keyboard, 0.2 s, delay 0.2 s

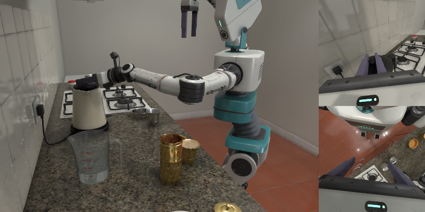R 155 62 1350, 0 100 0, -46 0 -89, 128. L -355 254 1107, -91 22 36, 38 5 92, 23. Camera 492, 0 32 95, 100 0 0

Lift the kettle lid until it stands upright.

L> a1 k1 x23
